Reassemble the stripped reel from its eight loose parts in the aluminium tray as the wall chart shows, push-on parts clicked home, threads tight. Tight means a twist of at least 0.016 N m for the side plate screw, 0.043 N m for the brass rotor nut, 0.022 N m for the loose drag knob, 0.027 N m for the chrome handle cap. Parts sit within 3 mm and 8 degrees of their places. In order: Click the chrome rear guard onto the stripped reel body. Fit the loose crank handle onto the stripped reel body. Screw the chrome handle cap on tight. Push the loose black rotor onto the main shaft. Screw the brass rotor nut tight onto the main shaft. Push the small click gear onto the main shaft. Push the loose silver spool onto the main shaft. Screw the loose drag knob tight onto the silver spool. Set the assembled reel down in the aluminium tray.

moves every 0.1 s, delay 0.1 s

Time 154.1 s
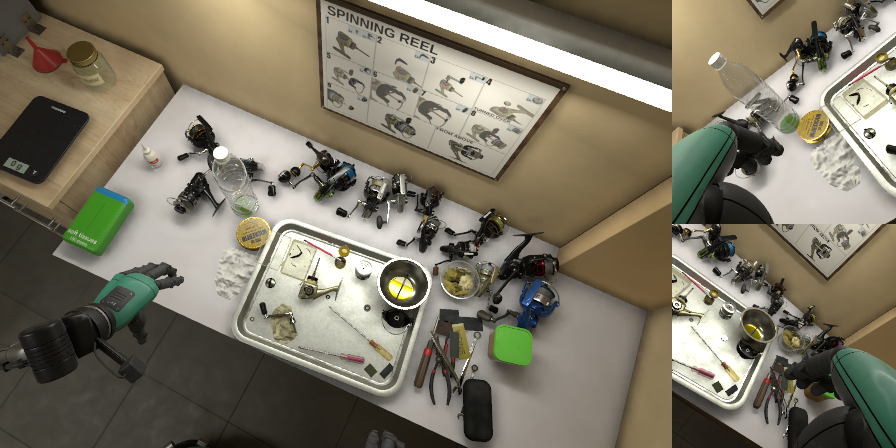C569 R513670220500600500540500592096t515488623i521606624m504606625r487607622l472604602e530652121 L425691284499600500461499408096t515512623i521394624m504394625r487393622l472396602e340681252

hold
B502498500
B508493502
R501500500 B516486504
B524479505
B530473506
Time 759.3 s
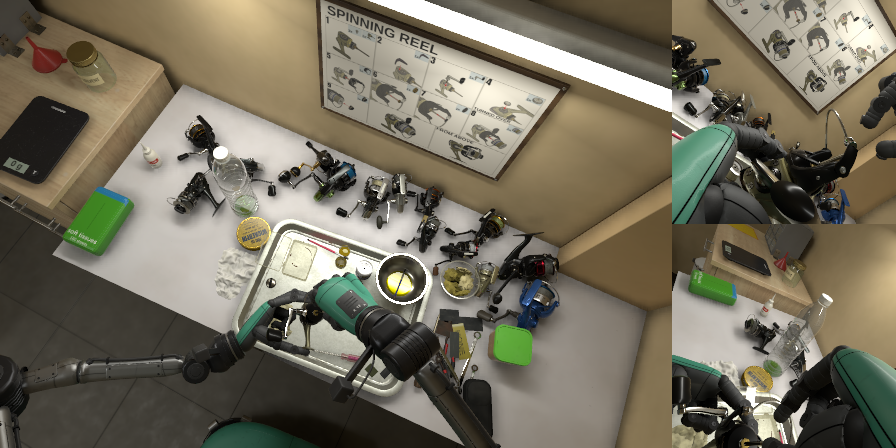C569 R499687283475596509440477577005t515532624i516561625m506544575r490540566l478539560e571662193 L490713278599505484484500401081t515502625i523407625m506405625r490457555l478458551e360691249

R500500500
R500501500
hold
hold
R499500499
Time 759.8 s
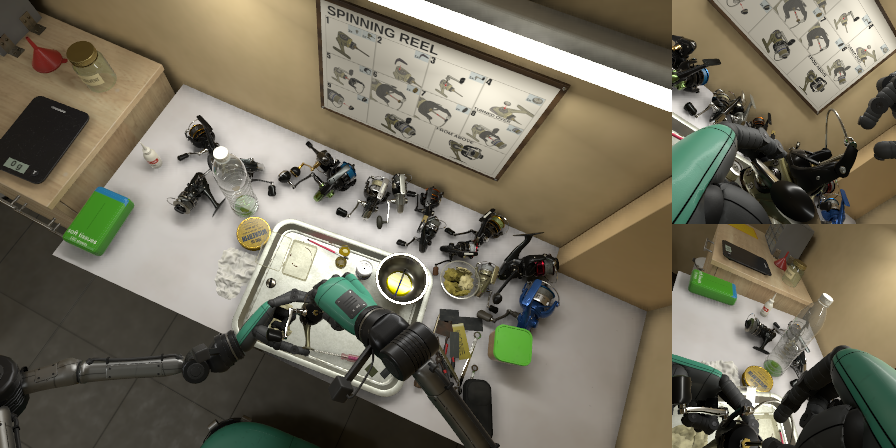C569 R499688284475596509440477577005t515532624i516561625m506544575r490540566l478539560e571662193 L490713278599505484484500401081t515502625i523407625m506405625r490457555l478458551e360691249

hold
R499501500
hold
hold
hold
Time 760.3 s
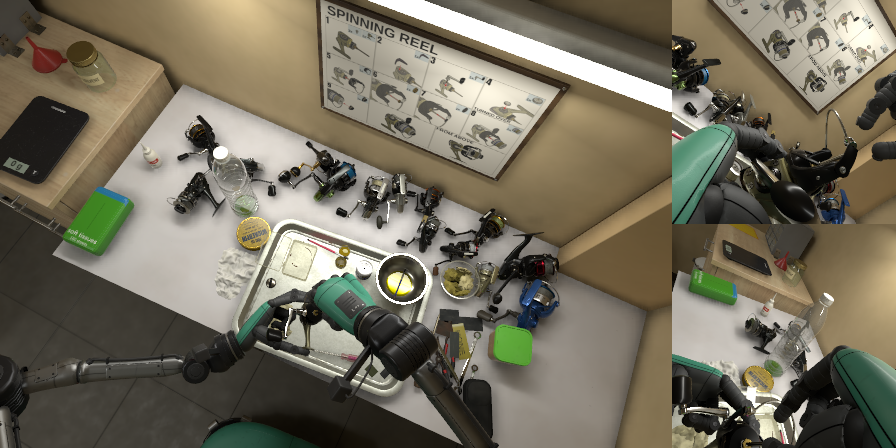C569 R499688284475596509440478577005t515532624i516561625m506544575r490540566l478539560e571662193 L490713278599505484484500401081t515502625i523407625m506405625r490457555l478458551e360691249

R500500499
hold
hold
R502503500501501504500
R504506500501502508500
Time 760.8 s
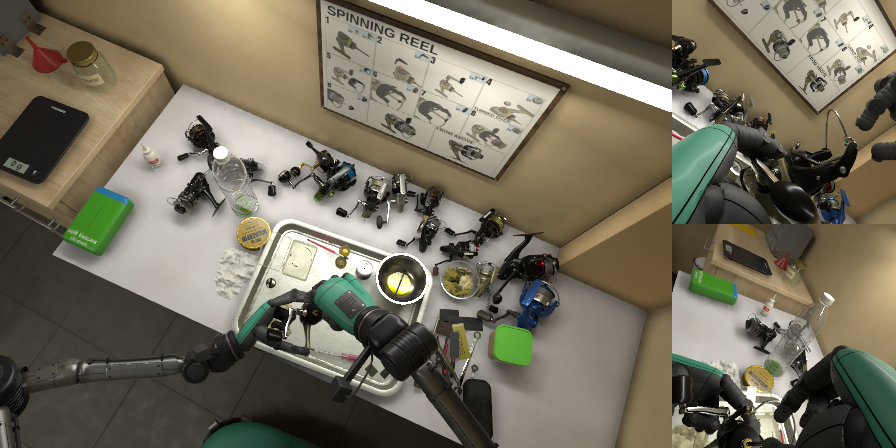C569 R499688284475596509440477577005t515532624i516561625m506544575r490540566l478539560e572663192 L490713278599505484484500401081t515502625i523407625m506405625r490457555l478458551e360691249

R506508499501502510500e506510489
R504507499501501509500
R500512500501501506500
R494517501
R492519502
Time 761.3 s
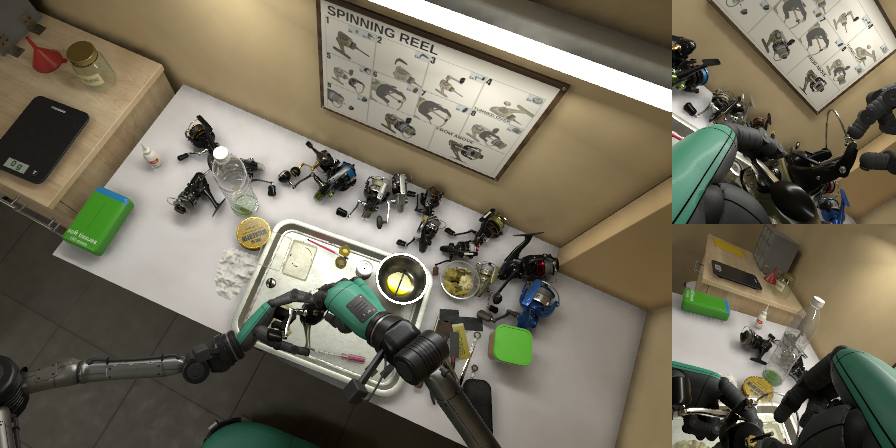C569 R500693284462592511446468578005t515532624i516561625m506544575r490540566l478539560e573668189 L490713278599506484484500401081t515502625i523407625m506405625r490457555l478458551e360691249

R492518502
R495512501
R497505500
hold
hold
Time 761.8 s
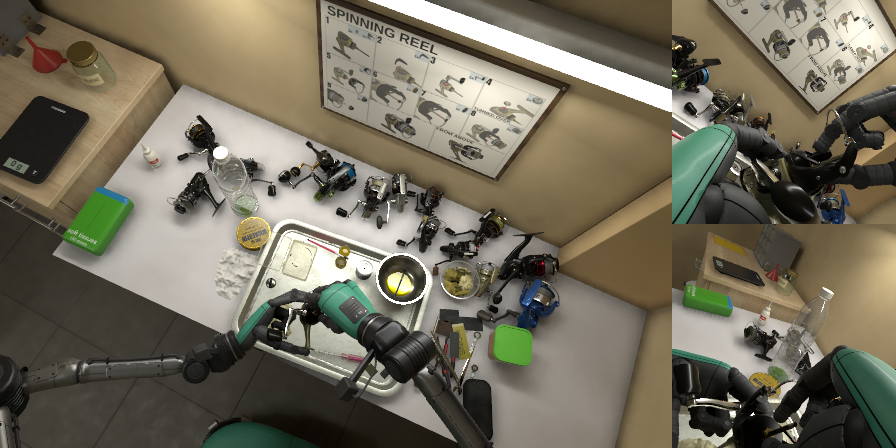C569 R497700285462592511446468578005t515532624i516561625m506544575r490540566l478539560e573670190 L490713278599505484484500401081t515502625i523407625m506405625r490457555l478458551e360691249

hold
R499502500
R498504500t500502500i500499500
R498504500t500504500i500497500
hold
